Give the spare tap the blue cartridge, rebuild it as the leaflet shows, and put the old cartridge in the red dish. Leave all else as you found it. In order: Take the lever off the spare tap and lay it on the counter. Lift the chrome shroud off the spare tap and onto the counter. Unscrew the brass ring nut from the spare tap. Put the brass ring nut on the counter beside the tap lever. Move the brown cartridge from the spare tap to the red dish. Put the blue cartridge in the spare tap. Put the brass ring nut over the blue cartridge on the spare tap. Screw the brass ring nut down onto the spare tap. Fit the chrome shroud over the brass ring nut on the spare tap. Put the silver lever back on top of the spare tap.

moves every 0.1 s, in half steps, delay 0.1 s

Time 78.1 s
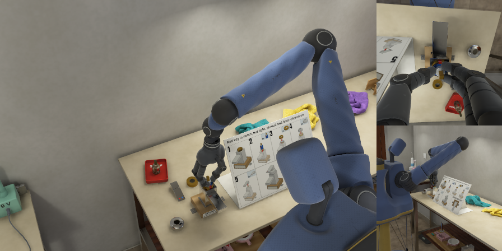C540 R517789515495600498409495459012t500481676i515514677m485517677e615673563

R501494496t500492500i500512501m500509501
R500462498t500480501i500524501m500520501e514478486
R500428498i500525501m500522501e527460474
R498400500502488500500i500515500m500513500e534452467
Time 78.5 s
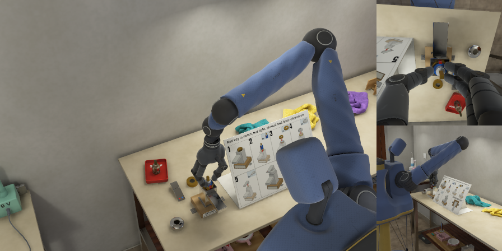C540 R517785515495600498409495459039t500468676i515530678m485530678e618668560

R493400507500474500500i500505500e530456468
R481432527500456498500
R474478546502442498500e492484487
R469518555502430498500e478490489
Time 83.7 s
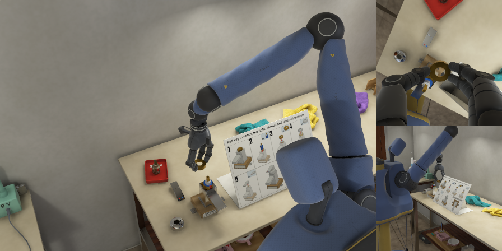C540 R509780528500600501539500592039t500469676i515530678m485531678e611645537

R529466431498422498500e527468464
R528482438498438498500e519480475
R517508459498460498500
R507528481498482500500
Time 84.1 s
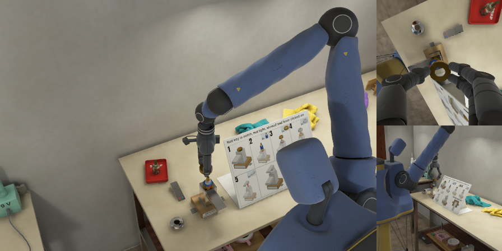C540 R515774515500600501488499599039t500469676i515530678m485531678e615639531

R501524494
R500508498500500500500
hold
hold
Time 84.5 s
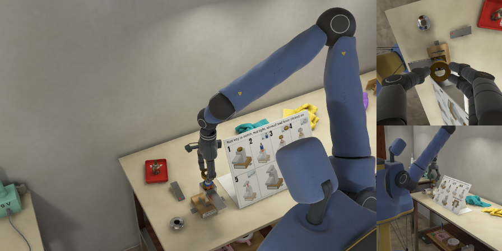C540 R516779515500600500483500599039t500469676i515530678m485531678e614641532

hold
hold
R500514498t500528489i500479493m500477493
R499530496t500536484i500473490m500470490
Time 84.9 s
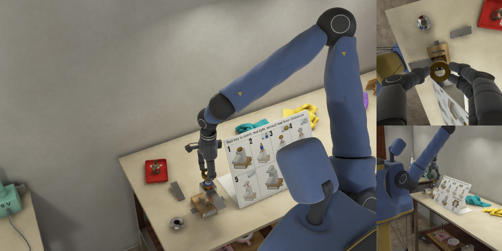C540 R516779514500600500483500599039t500469676i515530678m485531678e614641533

R499538496t500537483i500472490m500470489
R500536498i500471490m500469489
R502530498e486512512
R501522496
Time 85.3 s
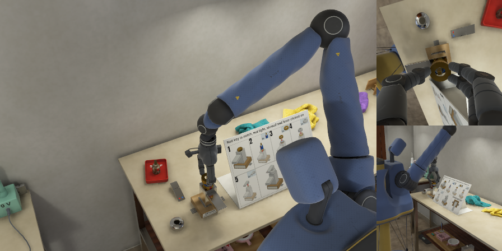C540 R516787514500600500483500599038t500470675i515530677m485531678e609644536

R499518496
R500516498
R500510498
hold
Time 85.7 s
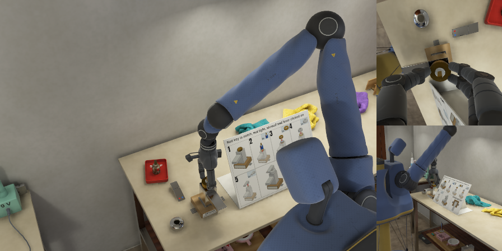C540 R516790514500600500483500599038t500470675i515529677m485531677e608645537

hold
R498502498498526500500
R498500498498554500500e500514514
R498500500498580500500
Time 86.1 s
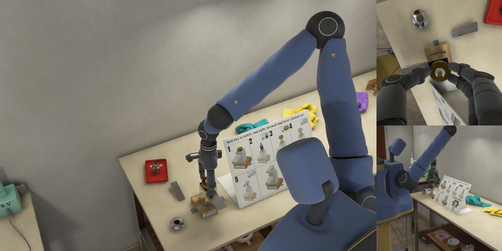C540 R516790514499600501495499600038t500470675i515529677m485531677e608646538

R496500499500594498500e501518520
R496498499500602498500
R496498499500604500500e503518522
R498498498498602502500
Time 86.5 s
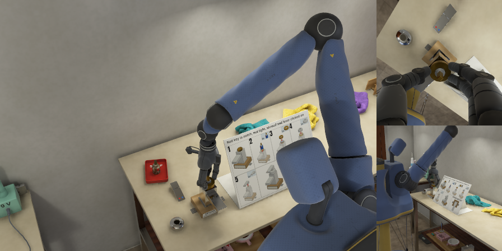C540 R516790514501600501558499582038t500470675i515529677m485531678e608649541

R498498498498602502500e507518521
R498498498500602500500
R498498498500604500500
R498498498500604500500e507522523
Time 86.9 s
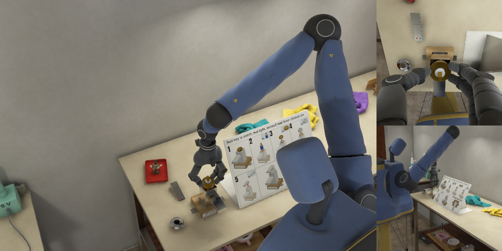C540 R516790515501600501598499522038t500470675i515530677m485531678e608652545

R498498498500602502500
R497498496500602502500e507518519
R498498498500602502500
R497498496500602502500e504520518
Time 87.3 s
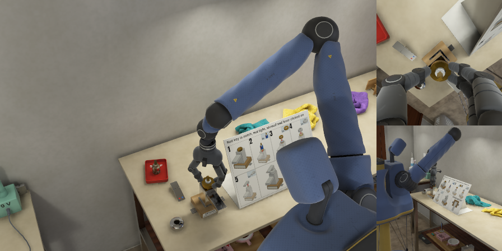C540 R516790515501600500587499451038t500470675i515530677m485531678e609655548

R497498496502602502500
R497498496502602502500e504518516
R497498496500602502500e506516513
R495498497500602502500
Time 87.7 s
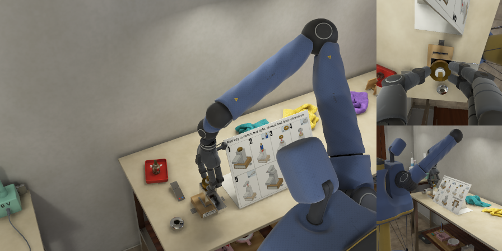C540 R516790515500600500532500405038t500470675i515530677m485531678e610658551

R495498497502602500500
R495500497502602500500e498516514
R495500497502602500500
R495500497502602500500e502514512
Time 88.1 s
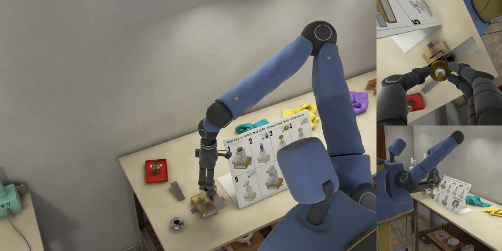C540 R517790515500600499460499408038t500470675i515529677m485531678e610662554

R495500497502602500500
R495500497502602500500e497514510
R495500497502600500500
R495500497502588500500
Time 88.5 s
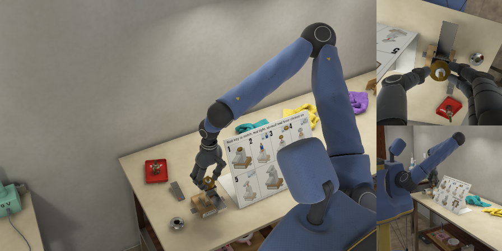C540 R517791515500600499409499458038t500469675i515529677m485530677e610665557

R496500499502572498500e495512507
R496500499502544498500
hold
hold
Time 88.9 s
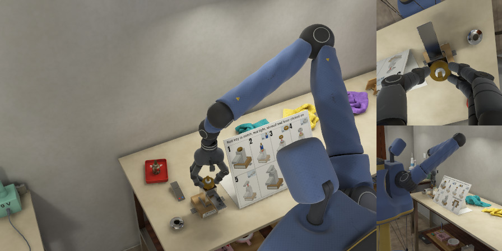C540 R517791515500600500400500499038t500469675i515529677m485530677e610666557

hold
R496500499500502498500t500520494i500485496m500484496
R496500499500506498500t500499500i500499500m500499500
Rt500499500i500501500m500501500
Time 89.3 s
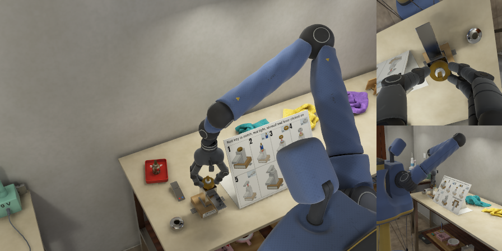C540 R517791515500600500400500501040t500467676i515529677m485530678e610666557

R498500498502498500500t500498499i500503500m500503500
R500500498500476500500t500499499i500504500m500504500
R500498498500450500500t500497500i500507500m500506500e501494496
R498496498500426500500t500496501
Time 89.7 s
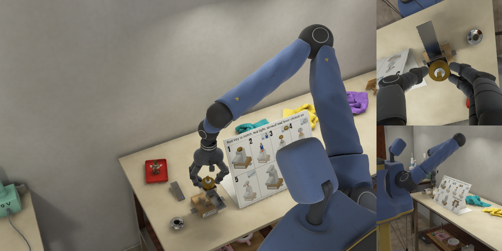C540 R516791515500600500401500485047t500464675i515533678m485534678e610666557

R498496498500410500500t500495501e501486490
R500498498500404500500t500498500
R500496498500402500500e503488492
R498498498500402500500t500501500
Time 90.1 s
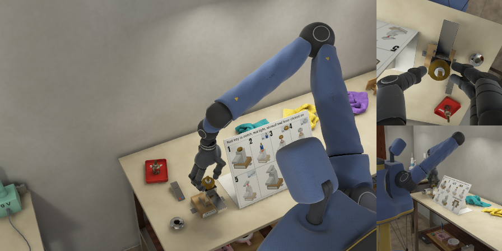C540 R516791515500600500432500427055t500460676i515537678m485537678e609663555

R498498498500400500500e501488490
R498498498500400500500
R498496498500398502500e502486488
R497498496500398502500
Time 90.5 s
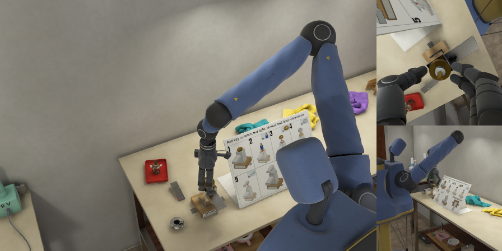C540 R516791515500600500498500400054t500461676i515537678m485537678e609660552

R499498496500398500500e501488490
R499498496500398500500
R497496496500398500500e500486488
R497498496500398500500
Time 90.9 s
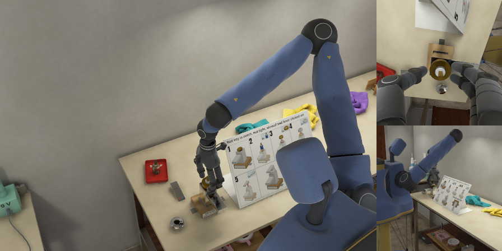C540 R516791515500600500566500425054t500461676i515537678m485537678e609657549

R497498496500398500500e498486486
R499498496500398502500
R499498496500398502500e502486488
R499498496500400500500
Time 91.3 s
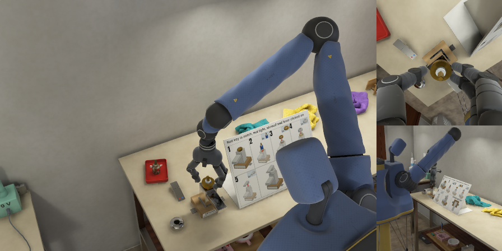C540 R515791515500600500599500489054t500461676i515537678m485537678e609654546

R499498496500398500500e498486486
R499498496500398500500
R501496496500398500500e502486486
R501498496500398500500
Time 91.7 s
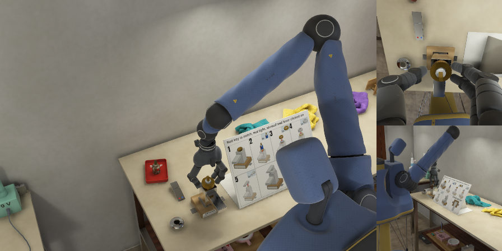C540 R515791515500600500581500558054t500461676i515537678m485537678e608650543

R501498496500398500500e500488488
R499498496500400500500e500486486
R502496498500398500500
R502498498498408500500e502490488
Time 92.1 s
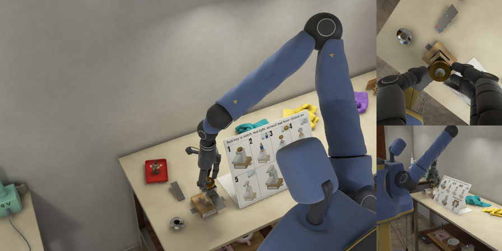C540 R516791514500600501521499598054t500461676i515537678m485537678e608647539

R502498498498424500500
R500498498500450500500
hold
R499498496500496500500
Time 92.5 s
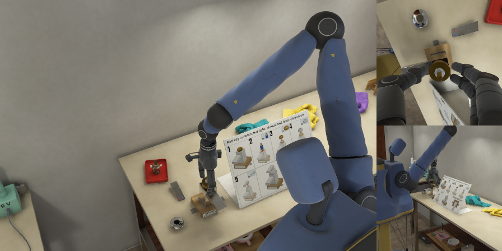C540 R516791514500600500483500599054t500461676i515537678m485537678e608646537

hold
hold
hold
Rt500504500i500496500m500496500
Rt500511500i500489500m500489500
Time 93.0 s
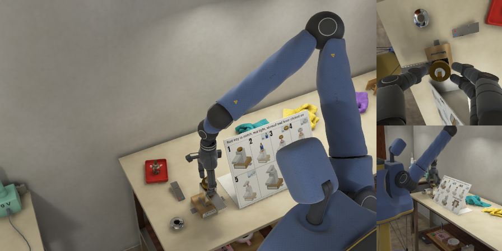C540 R516791514500600500483500599054t500461676i515537678m485537678e608646537

R500496498t500511500i500489500m500489500
Rt500503500i500498500m500498500
Rt500517494i500489496m500487496
Rt500531487i500478492m500476492
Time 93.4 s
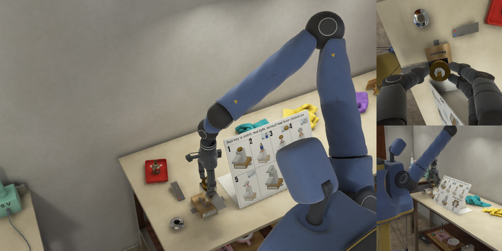C540 R516790514500600500483500599042t500467677i515531678m485532678e608646537

Rt500536483i500473490m500471489
Rt500538483i500471490m500468489
hold
hold
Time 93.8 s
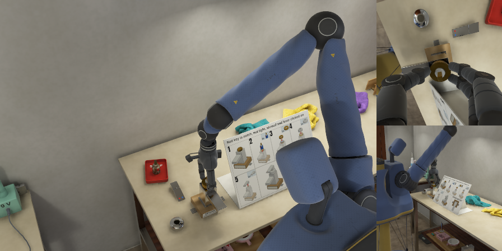C540 R516791514500600500483500599039t500469676i515529677m485531678e608646537

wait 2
R500496498500506500500
R500496498500528500500
R498496498500556500500e501508510
R498496498500580500500
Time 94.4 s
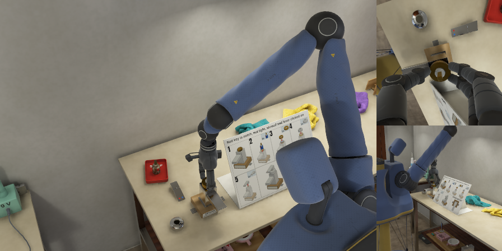C540 R516791514500600500496500600039t500469676i515529677m485531678e608646538

R498496498500594500500
R498498498500600500500e501518520
R498498498500602498500
R498496498500602498500e500516516
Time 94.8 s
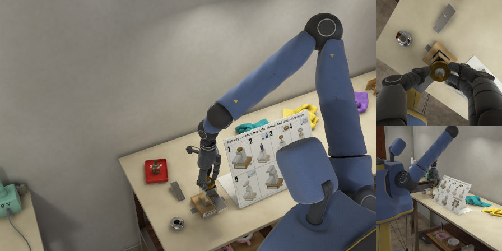C540 R516791515500600500560500580039t500469676i515529677m485531678e608649542

R498496498500602500500
R497496496502600500500e505518520
R499498496500602500500e502516518
R497498496500602500500
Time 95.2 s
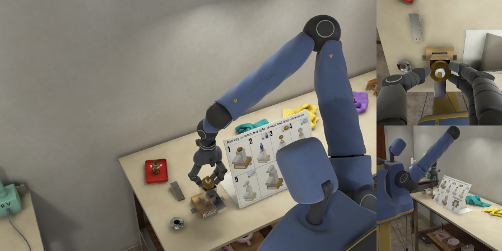C540 R516791515500600500598499520039t500470676i515530677m485532678e608652545

R497496496500600500500
R497496496502600500500e505520520
R497498496502602500500e504516516
R497498496502602502500
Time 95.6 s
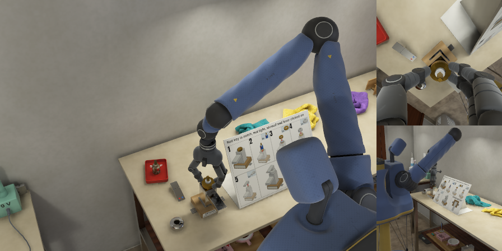C540 R516791515501600500586500449039t500470676i515530677m485532678e608656548

R497496496500600502500e506516517
R497498496500602502500
R497498496500602500500e504516516
R497496496500600500500
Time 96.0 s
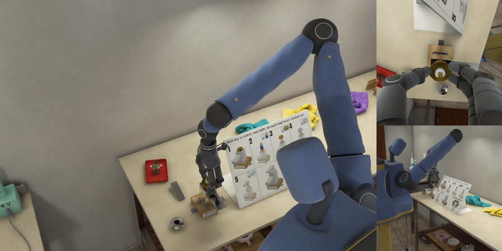C540 R516791515500600500530500404039t500470676i515530677m485532678e609659551

R495498497502600500500e504516516
R495498497502602500500
R495498497502602500500e502514514
R495498497502602502500
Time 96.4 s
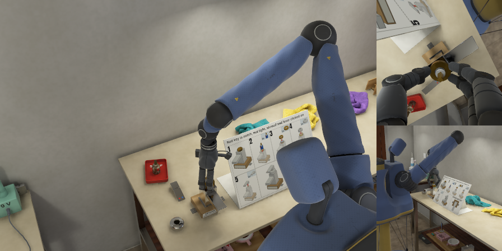C540 R517791515501600500458500409039t500469676i515530677m485531678e610662554

R495498497502600502500e502514512
R495498497502600500500
R495498497502598500500e499514510
R495498497502586500500
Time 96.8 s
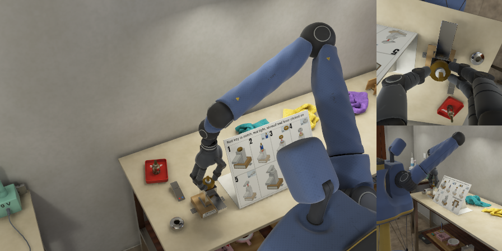C540 R517791515500600500408500460038t500469676i515529677m485531678e610665556

R496498499502568500500
R496498499500538500500
R496498499500514500500
hold
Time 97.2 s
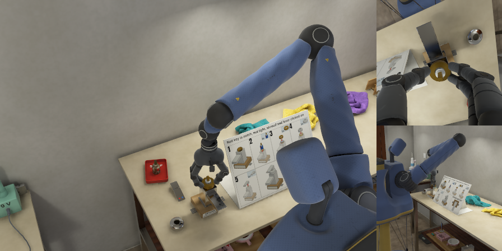C540 R517791515500600500400500499038t500469676i515529677m485531678e610667558

hold
R496498499502502500500t500527490i500480494m500477493e497494496
R496498499502504500500t500508498i500494499m500493499
Rt500499500i500501500m500501500
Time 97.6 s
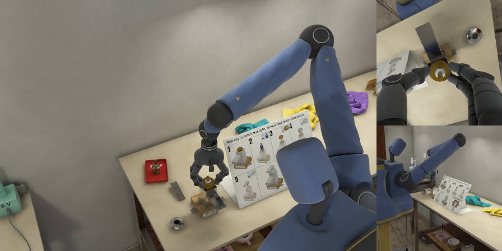C540 R517791514500600500400500501039t500469676i515529677m485531678e610666557

R498498500500496498500t500498500i500502500m500502500
R498498500500476500500t500498500i500504500m500504500
R500498498500450500500t500497500i500505500m500505500
R500498498500426500500t500496500i500506500m500505500e501492492
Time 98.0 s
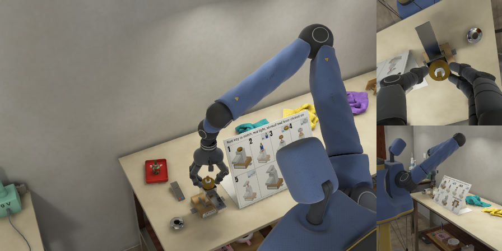C540 R516791515500600500400500491047t500464676i515532678m485534678e610666557

R498498498500410500500
R498496498500402500500t500498500e503488490
R500498498500402500500
R500498498500404500500e501488492
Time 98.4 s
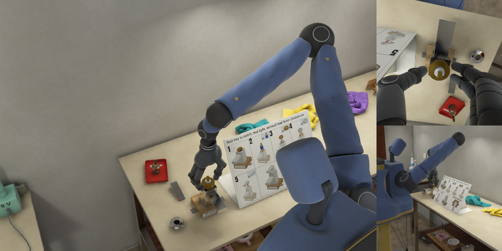C540 R516791515500600500426500433054t500461676i515537678m485538678e609663555

R498498498500404500500
R498498498500402500500e501486490
R497498496500400500500
R497496496500398502500e502486488
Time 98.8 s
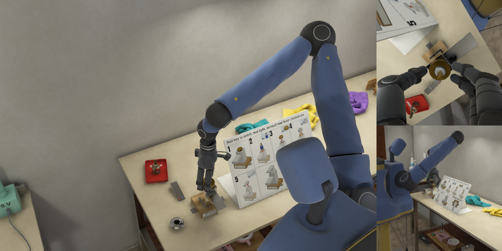C540 R516791515500600500487500401054t500461676i515538678m485538678e609660552

R499498496500398502500
R499498496500400500500e501488490
R497498496500400500500
R497498496500398500500e498486488
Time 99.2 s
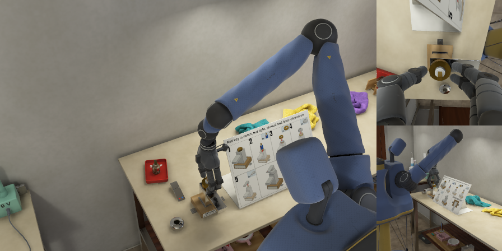C540 R516791515500600500557500418054t500461676i515538678m485538678e609657549

R499498496500398500500
R499498496500398500500e500486486
R499498496500398500500
R499496496500398500500e502488488
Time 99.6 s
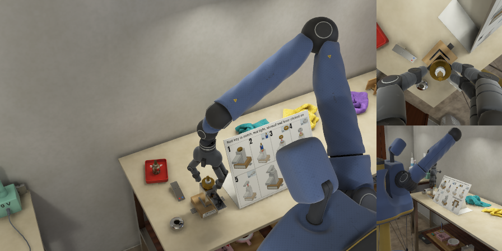C540 R516791515500600500597500477054t500461676i515538678m485538678e608654546

R499498496500398500500e502486488
R499498496500398500500
R499498496498398500500e502486488
R499498496498398500500
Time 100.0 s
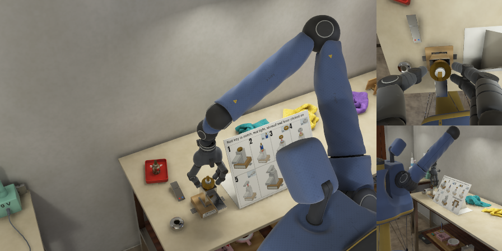C540 R516791514500600500587499549054t500461676i515538678m485538678e608650543

R501498496500398502500
R501498496500400502500e502488488
R502496498500400500500
R500496498500408500500
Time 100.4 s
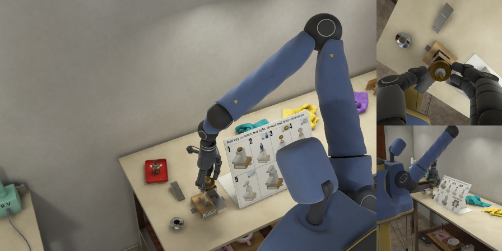C540 R516791514500600500532500595054t500461676i515538678m485538678e608647539

R500498498500422500500e499492490
R502498498500446500500
R501498496500474500500
hold
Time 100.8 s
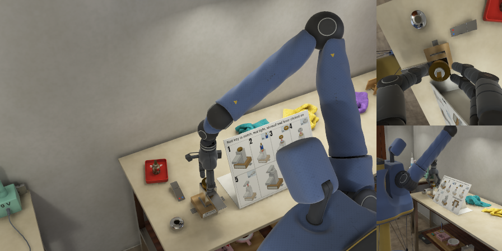C540 R516791514500600500483500599054t500461676i515538678m485538678e608646538

hold
Rt500504500i500497500m500495499
Rt500512500i500489500m500488499
Ri500489500m500488500
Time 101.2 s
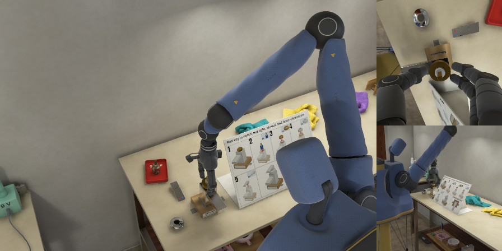C540 R516791514500600500483500599047t500465676i515534678m485534678e608646538

Rt500502500i500498500m500498500
Rt500515494i500490497m500488496
Rt500529488i500480493m500478492
R498498498500504500500t500535484i500474491m500472490
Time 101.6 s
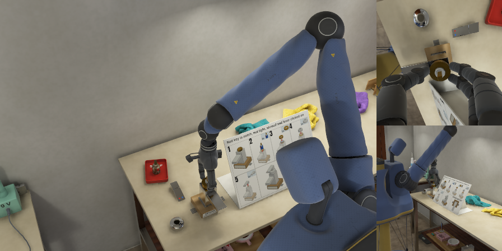C540 R516791514500600500483500599040t500468676i515531677m485531678e608646538

R498496498500526500500t500535484i500474491m500472490
R498496498500554500500t500537483i500472490m500469489e502510512
R498498498500580500500
R498496498500594500500e502516518
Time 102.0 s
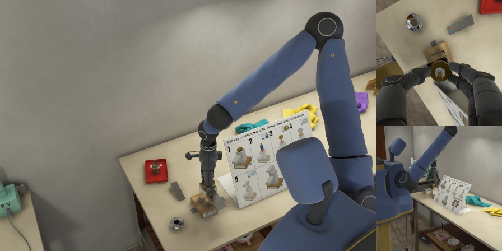C540 R516791514500600500517500599039t500469675i515530677m485531677e608647539

R496496499500600500500
R496498499500600500500e503518520
R498496498500602500500
R498496498500602500500e505518520
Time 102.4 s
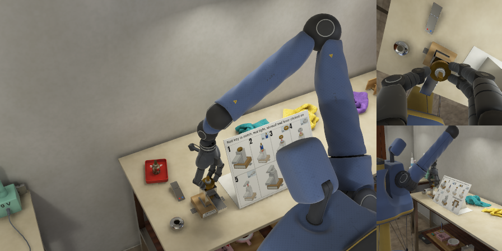C540 R516791514500600500578499562039t500469675i515530677m485531677e608650543

R498498498500602500500
R498496498500600502500e507516519
R498496498500602502500
R498498498502602500500e507516519
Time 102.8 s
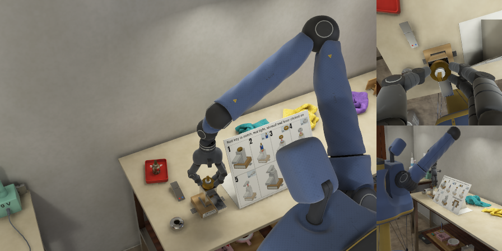C540 R516791515500600500600500494038t500470675i515530677m485531677e608653546

R498498498502602500500
R498496498502600500500e506516515
R498496498500600502500
R499498496502602502500e506516517
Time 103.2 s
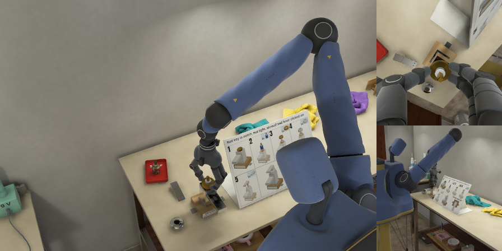C540 R516791515501600500570499429038t500470675i515530677m485531677e609657549

R499498496502602500500
R497498496502602500500e502514514
R497498496502600500500
R497498496502602500500e502512512
